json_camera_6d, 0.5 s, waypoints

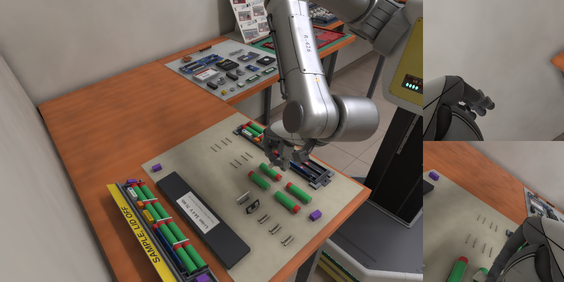R 155 52 631, 3 71 70, -54 -58 61, 0, tips 19 44 122, 19 58 123, 7 48 68, -11 46 61. L 360 104 170, 10 75 66, 79 -46 41, 104, tips 9 10 133, 25 -112 135, 6 -113 135, -11 -113 131. Base. Camera 530, -10 -75 -65
{"right": {"position": [0.155, 0.052, 0.631], "rotation": [-0.844, 0.396, -0.362, -0.536, -0.583, 0.611], "gripper": 0.000, "thumb": [0.019, 0.044, 0.122], "index": [0.019, 0.058, 0.123], "middle": [0.007, 0.048, 0.068], "ring": [-0.011, 0.046, 0.061]}, "left": {"position": [0.360, 0.104, 0.170], "rotation": [-0.606, -0.479, 0.636, 0.790, -0.459, 0.407], "gripper": 0.104, "thumb": [0.009, 0.010, 0.133], "index": [0.025, -0.112, 0.135], "middle": [0.006, -0.113, 0.135], "ring": [-0.011, -0.113, 0.131]}, "base": [0.000, 0.000, 0.000]}

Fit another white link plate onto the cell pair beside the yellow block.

{"right": {"position": [0.194, -0.012, 0.715], "rotation": [-0.845, 0.405, -0.349, -0.531, -0.564, 0.632], "gripper": 0.000, "thumb": [0.019, 0.052, 0.119], "index": [0.021, 0.050, 0.119], "middle": [0.007, 0.048, 0.068], "ring": [-0.011, 0.046, 0.061]}, "left": {"position": [0.360, 0.104, 0.170], "rotation": [-0.606, -0.477, 0.637, 0.790, -0.458, 0.408], "gripper": 0.104, "thumb": [0.009, 0.010, 0.133], "index": [0.025, -0.112, 0.135], "middle": [0.006, -0.113, 0.135], "ring": [-0.011, -0.113, 0.131]}, "base": [0.000, 0.000, 0.000]}
